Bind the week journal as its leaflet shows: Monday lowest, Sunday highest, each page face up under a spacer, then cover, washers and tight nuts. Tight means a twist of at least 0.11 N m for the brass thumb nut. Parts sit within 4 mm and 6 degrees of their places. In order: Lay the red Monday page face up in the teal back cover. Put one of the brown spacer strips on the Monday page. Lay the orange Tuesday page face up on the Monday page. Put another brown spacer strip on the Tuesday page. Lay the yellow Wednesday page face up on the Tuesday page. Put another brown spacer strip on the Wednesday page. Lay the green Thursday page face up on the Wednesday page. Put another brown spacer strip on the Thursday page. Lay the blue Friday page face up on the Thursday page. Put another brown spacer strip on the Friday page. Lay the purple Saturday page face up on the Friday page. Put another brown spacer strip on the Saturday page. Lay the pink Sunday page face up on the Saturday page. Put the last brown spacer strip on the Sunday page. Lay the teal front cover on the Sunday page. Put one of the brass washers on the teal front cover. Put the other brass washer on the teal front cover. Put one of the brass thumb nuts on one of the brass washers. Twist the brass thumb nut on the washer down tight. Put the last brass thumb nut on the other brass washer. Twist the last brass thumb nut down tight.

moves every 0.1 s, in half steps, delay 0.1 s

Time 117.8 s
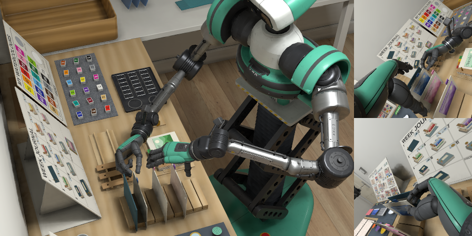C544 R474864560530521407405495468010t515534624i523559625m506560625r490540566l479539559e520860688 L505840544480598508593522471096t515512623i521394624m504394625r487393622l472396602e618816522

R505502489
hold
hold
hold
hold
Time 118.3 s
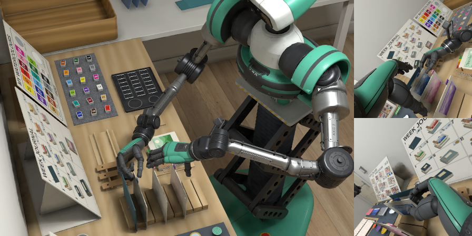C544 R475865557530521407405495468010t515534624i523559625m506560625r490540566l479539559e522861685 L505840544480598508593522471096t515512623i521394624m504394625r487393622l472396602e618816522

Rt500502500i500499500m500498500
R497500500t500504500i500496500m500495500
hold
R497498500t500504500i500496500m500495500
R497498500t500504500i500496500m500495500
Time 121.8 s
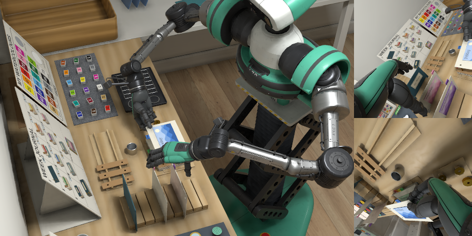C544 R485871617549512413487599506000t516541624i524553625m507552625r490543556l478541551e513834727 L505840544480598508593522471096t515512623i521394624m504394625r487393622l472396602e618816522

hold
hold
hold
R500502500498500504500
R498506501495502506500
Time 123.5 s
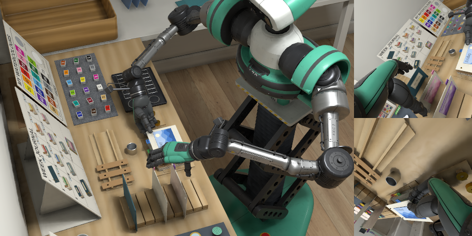C544 R485877617546509412489599505000t515541624i524553625m506552625r490543556l478541551e515836728 L505840544480598508593522471096t515512623i521394624m504394625r487393622l472396602e618816522

R500498497508500504500
R500496497510500503500
R500496497508500501500
R502498499508500501500
R502498499507500503500
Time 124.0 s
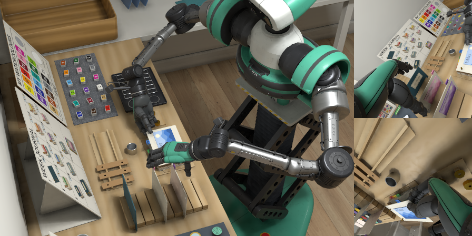C544 R485877617546517413487598512000t515541624i524553625m506552625r490543556l478541551e513834727 L505840544480598508593522471096t515512623i521394624m504394625r487393622l472396602e617816522

R500498497504500502500
hold
hold
hold
R502498499503500500500t501509497i499496499m500495498
R502496499506500501500t499500500i500499500m500499500
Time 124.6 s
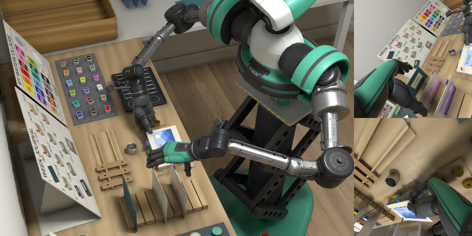C544 R485877616546520413486598515000t515541624i524553625m506552625r490543556l478541551e512833727 L505840544480598508593522471096t515512623i521394624m504394625r487393622l472396602e618816522

R502496499506498501500t500499500i500501500m500501500
R502498499506498501500t500499500i500502500m500502500
R500496503508500504500t500499500i500503500m500503500
R499496506511500505500t500498500i500503500m500503500
R499498508515500504500t500495500i500505500m500506500r500498504l500499502
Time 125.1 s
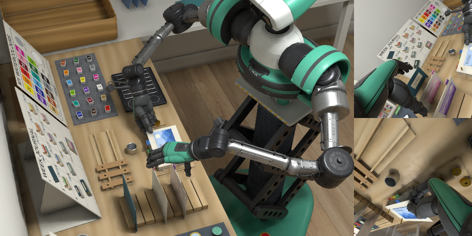C544 R485876616546526415484596521001t515538624i524555625m506554625r490543556l478541551e510832726 L505840544480598508593522471096t515512623i521394624m504394625r487393622l472396602e618816522

R499502506516500505500r500499503l501497503
R498506504516500505500i500503500m500504500r500498507l500498505
R498508504518500504500r500500504
R499508506519500506500i500501500r500500504l500500503
R499506506520500508500r500500502
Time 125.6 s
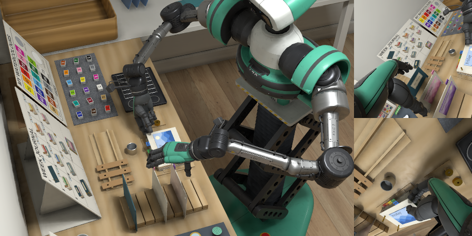C544 R485878618544540420480591535012t515533624i524560625m506560625r490541562l478539556e508831724 L505840544480598508593522471096t515512623i521394624m504394625r487393622l472396602e618816522

R499502508523500508500r500500502l501500502
R494492509523500508500
R481470508525498507500r500500502l500500502
R469450508526498508500r500499501l500500501
R467448506522500506500
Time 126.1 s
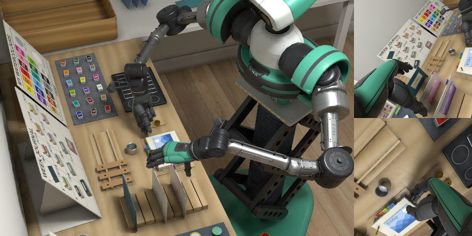C544 R483877621541559430474581553012t515533624i524561625m506561625r490541565l479539559e503831719 L505840544480598508593522471096t515512623i521394624m504394625r487393622l472396602e617816522

R474458504516500505500r500499501
R487476502510500503500
R497492500
hold
hold
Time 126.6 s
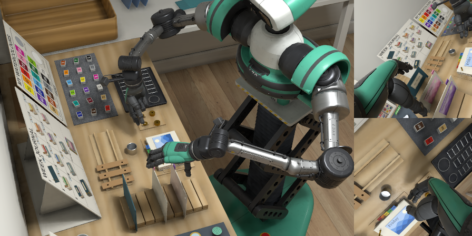C544 R477869623538569439471572563012t515533624i524561625m506561625r490540566l479539559e499830713 L505840544480598508593522471096t515512623i521394624m504394625r487393622l472396602e617816522

hold
Rt500495501i500506502m500497498
Rt499481503i498521503m499487485
Rt500467501i498534501m499481466
Rt500463498i494535497m500487457
Rt501471496i495525495m501497466
Ri494512497m501501483
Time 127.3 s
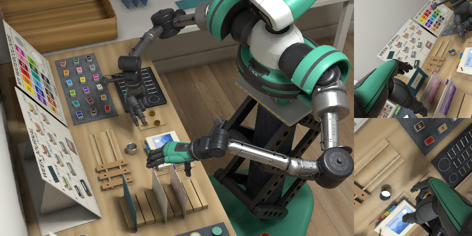C544 R477869622538569438471572563040t515510627i522588628m505543600r490540566l479539559e499830713 L505840544480598508593522471096t515512623i521394624m504394625r487393622l472396602e618816522

Rm500501494
Rm500500498
hold
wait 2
R495496494500486510500t500506502i500494502
R489492485498472521500t500512502i500487502
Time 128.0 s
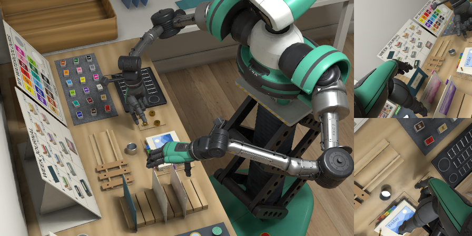C544 R477869622538569438471572563071t516488623i515605624m506543574r490540566l479539559e499830713 L505840544480598508593522471096t515512623i521394624m504394625r487393622l472396602e618816522

R486490478498460531500t500515500i500484498
R484488475497452540500i500488496
R483486473497446544500t500508495i500491489
R483486470498444546500t499508489i500490484
R483486470496446545500t500511484i501489487
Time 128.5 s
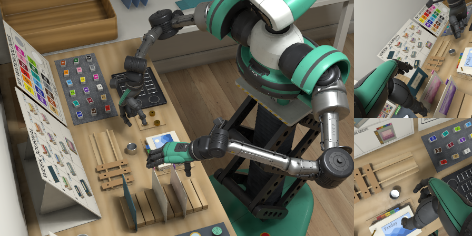C544 R474867618537578450435560546047t516503624i515587622m506543574r490540566l479539559e497829710 L505840544480598508593522471096t515512623i521394624m504394625r487393622l472396602e617816522

R484486472496446545500t500510487i501490493
R484488472497444544500t501511492i501490499
R484490472497444544500t501510497i500495500
R483494473495442541500t501506499i500498500
R484498472496438535500t500501499i500498499m500500499r500500499
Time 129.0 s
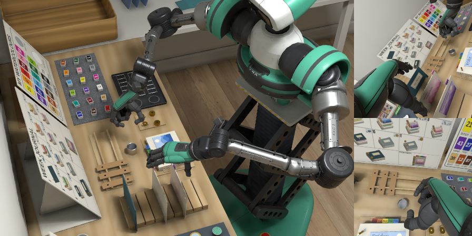C544 R468864610522592466403522496020t516521607i517570608m506543574r490540566l479539559e496827711 L505840544480598508593522471096t515512623i521394624m504394625r487393622l472396602e618816522

R484504472498436531500t500497500m501500500r499500500
R483506473498436528500t500501500i500498500m501500500e496486505
R483512473500434524500t501504500m500500501
R483516470502432520500
R485520469503432518500t500502499i500497499m499500500r501500500
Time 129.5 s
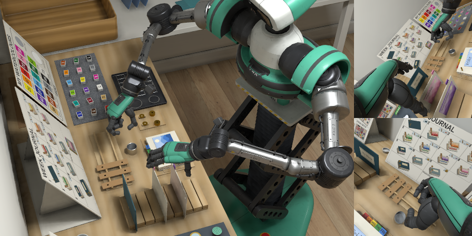C544 R463865603512596477420496440017t517524606i517568608m507543574r489540566l478539559e495825712 L505839544479598508593522471096t515512623i521394624m504394625r487393622l472396602e618816522

R483520470503432515500t500505498i501493497m500500497r501500497l501500498
R483520470503430515500t500499500i500499500m500500499r501500500l501500500
R485520469503430515500t500500501i500502501m500500501
R486520471505430516500
R486520471505430516500l500500501
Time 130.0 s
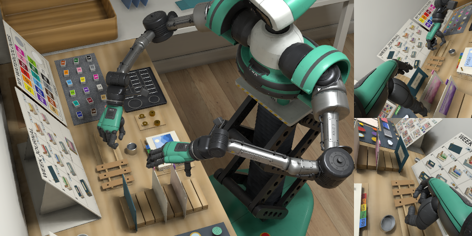C544 R459870596509599487468491406011t517527605i518564607m506543573r491540565l479539559e491827701 L505840544480598508593522471096t515512623i521394624m504394625r487393622l472396602e618816522

R487520472505432516500r499500500
R488524474503438515500
R493532483503460510500
R498538494502482506500
R500528500
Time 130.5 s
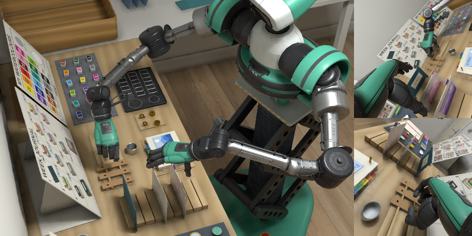C544 R455877588500600495529495405013t517527606i518567608m506543575r490540566l479539560e489829682 L505840543480598508593522471096t515512623i521394624m504394625r487393622l472396602e618816522

hold
hold
hold
hold
R500516500
R500532500
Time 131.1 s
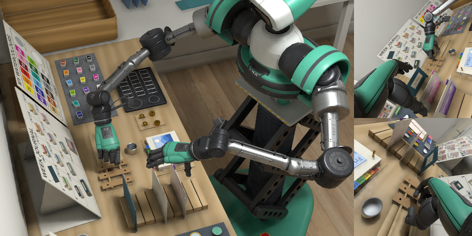C544 R455881588499600496531496405013t517527606i518567608m506543575r490540566l479539560e490830681 L505840544480598508593522471096t515512623i521394624m504394625r487393622l472396602e618816522

R502534499
R500524497
R500514500
hold
hold
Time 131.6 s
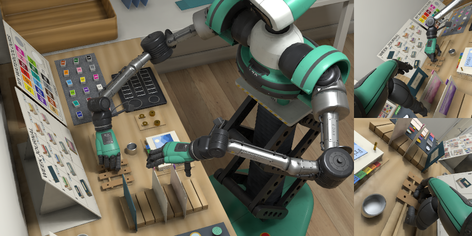C544 R455888588499600496531496405013t517527606i518567608m506543575r490540566l479539560e491833680 L505840544480598508593522471096t515512623i521394624m504394625r487393622l472396602e618816522

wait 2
Rt500503500i500497500
Rt500505500i500495500
Ri500495500
Ri500495500
Rt500500499i500498499m500500499
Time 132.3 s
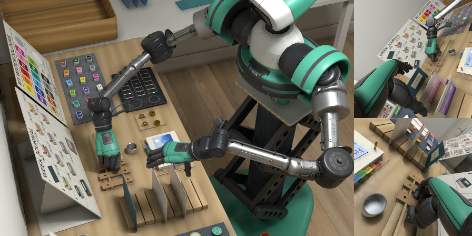C544 R455888588499600495531496405009t517530607i517564608m506543574r490540566l479539560e491833680 L505840544480598508593522471096t515512623i521394624m504394625r487393622l472396602e618816522

Rt501502498i501496497m500500497r500500497l500500498
Rl501500497
Rt501505498i501495498m500500497
R502496499t500504499m500500497r500500497l501501497
R503480500m500500497
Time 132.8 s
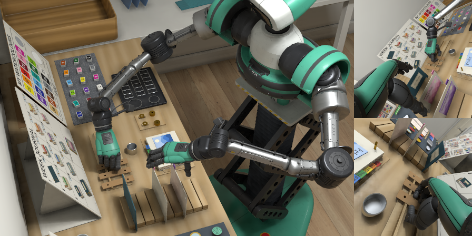C544 R455888588499600496531496405009t518529606i518564608m506543571r490540563l479539557e491833680 L505840544480598508593522471096t515512623i521394624m504394625r487393622l472396602e618816522

R508462501m500500497r500500497l500500498
R530448501m500500497r500500497l500500498e491482529
R556444502
R578456503t499504498m500500497r500501498l500501498
R594476504
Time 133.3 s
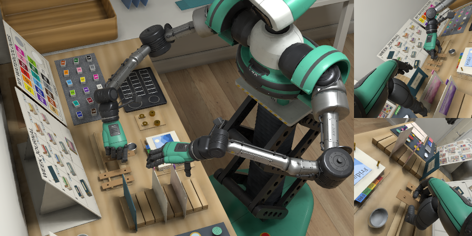C544 R463877588499600495531496405009t518529607i518563608m506543567r490540559l479540554e490830686 L505840544480598509593522471096t515512623i521394624m504394625r487393622l472396602e617816522

R601490503
R601494503499498498500m500501499r500501499l500501499
R602498505
R601498503
R594500504
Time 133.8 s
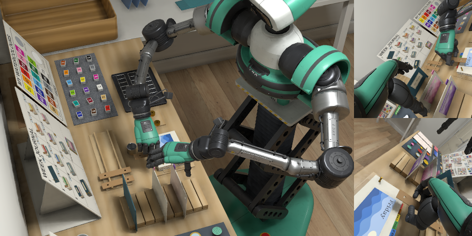C544 R491875589499600495532496405009t518529607i518564608m506544564r490541558l478541552e492831695 L505840544480598509593522471096t515512623i521394624m504394625r487393622l472396602e617816522

R583504502
R560514501
R538520502
R518514502
hold
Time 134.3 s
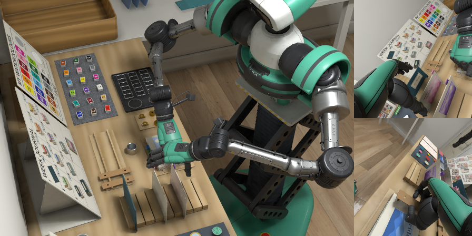C544 R508878590500600495532496405009t518529607i518564608m506544564r490541558l478541552e494834697 L505840544480598509593522471096t515512623i521394624m504394625r487393622l472396602e617816522

hold
hold
R499504498498500501500
R499510498496502505500
R500512500e501498504
R501510502
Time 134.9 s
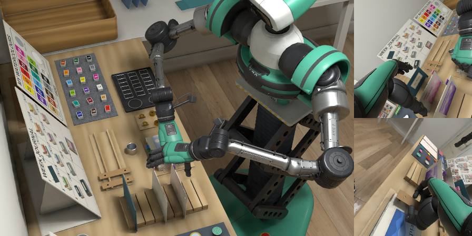C544 R508880589498600494532495405009t518529607i518564608m506544564r490541558l478541552e495835697 L505840544480598508593522471096t515512623i521394624m504394625r487393622l472396602e617816522

R500506500
hold
hold
hold
R500508500
R501516502
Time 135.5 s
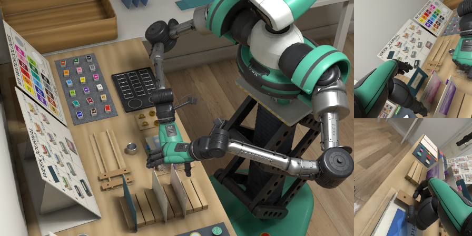C544 R507881589497600494532495405009t518529607i518564608m506544564r490541558l478541552e495834698 L505840544480598508593522471096t515512623i521394624m504394625r487393622l472396602e618816522

R503518500
R502516499498500501500
R500510500
R500504500
hold
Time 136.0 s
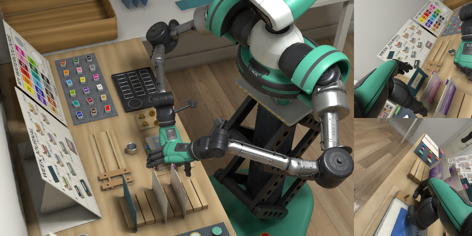C544 R508885589497600493532494405009t518529607i518564608m506544564r490541558l478541552e495836698 L505840544480598508593522471096t515512623i521394624m504394625r487393622l472396602e618816522

hold
Rt500503499i501496498r500501500
R500498500t500501500i500499500
R500496500t500499500i500501500r500499500
R500492500t500498500i500502500r500499500
R500476500t500497500i500503500
R500456503t499496500i499505500m500500502r500500501l500499501
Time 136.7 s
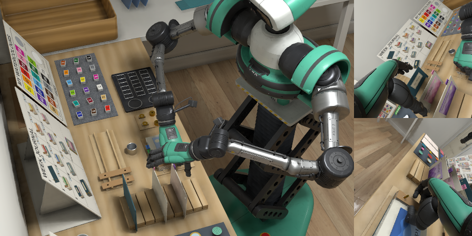C544 R508884589497600493531495405011t518528607i518565608m506544564r490541558l478541552e495835698 L505840544480598508593522471096t515512623i521394624m504394625r487393622l472396602e618816522

R497438510m500499505r500500503l501498503
R492428520i499503499m500500506
R490438527t500499500m500500506l501498503
R491456529m500500505r500500502l500500504
R495478516l500500504
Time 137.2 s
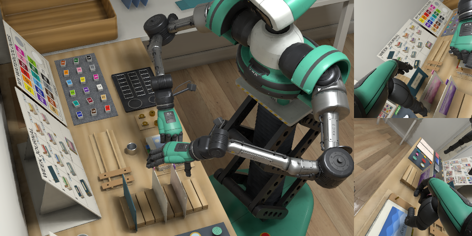C544 R506868594497600493531494405017t517524607i517570608m506544571r490541561l479539555e493829701 L505840544479598509593522471096t515512623i521394624m504394625r487393622l472396602e618816522

R498492504m500500502r500500502
Rr500500502
R500500500m500500501r500500502l500500501
Rr500500502
Rt501498504i500504506m500500505
Rt501489513i501515515m499502521r500499501
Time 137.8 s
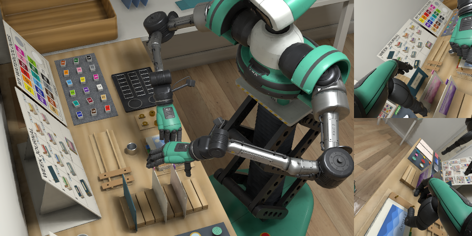C544 R506866595497600493532494405017t517524607i517570608m506544574r490541564l478539559e493828703 L505840544480598508593522471096t515512623i521394624m504394625r487393622l472396602e618816522

Rt501476517i504527517m499523542r500499501
Rt499472513i504527510m500555544
Rt500475504i506519502m501554529r500500501
Rt498486499m501537510
Rt498493498i503504499m501518500
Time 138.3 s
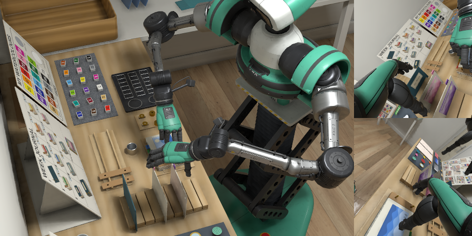C544 R506866595497600493532495405092t517492624i522604625m506595626r490540566l478539559e493828703 L505840544480598508593522471096t515512623i521394624m504394625r487393622l472396602e618816522

hold
hold
hold
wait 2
R496498498496506495500t500509501i500496501m500496500
R494494495492512489500t500515501i500491501m500490500
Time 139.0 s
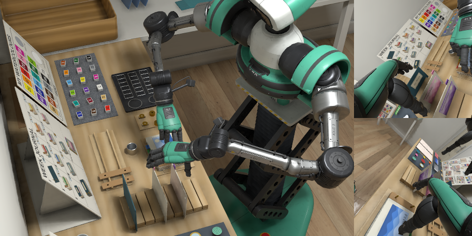C544 R506866595497600493532495405096t515488623i524606624m507606625r490540566l478539559e493828703 L505840544480598508593522471096t515512623i521394624m504394625r487393622l472396602e618816522

R490492493488518484500t500516501i500488501m500488500
R489492491484524482500t500514500i500488500m500488500
R487492489483526480500t499514500i500489500m500488500
R487492489482528478500t499514500i500489500m500488500
R487492489482528478500t500514500i500488500m500488500
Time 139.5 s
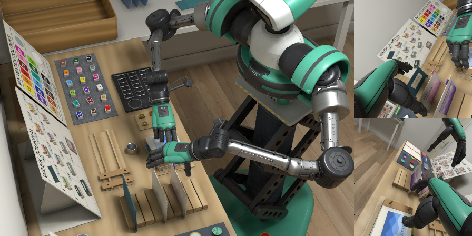C544 R504864592509598481513480403066t515509624i524590625m506590625r490540566l478539559e495828708 L505840544480598509593522471096t515512623i521394624m504394625r487393622l472396602e618816522

R487492489482526478500t500511500i500489500m500488500
R487492489483526480500t500509500i500488500m500488500
R487492489483528480500t500508500i500488500m500488500e509500516
R487492489482528478500t500508500i500487500m500488500e511504515
R487492489482528478500t500508500i500488500m500488500
